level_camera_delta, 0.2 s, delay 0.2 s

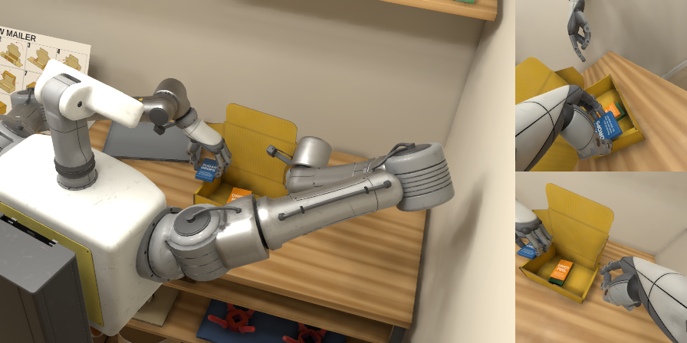R 133 1113 1150, -32 95 -8, 40 21 89, 0, tips 27 85 102, 31 119 131, 5 44 70, -11 41 63. L -73 1180 1318, -1 100 0, -96 0 28, 45, tips 14 -22 134, 25 -83 135, 6 -84 135, -11 -83 131. Base. Camera 2111, 4 67 74, 100 -6 0

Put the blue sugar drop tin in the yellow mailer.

R500500500500500500500t500500501m500499500r500500500 L582525476500500499485t500484497i499510499m500504500r500502500 B500500500
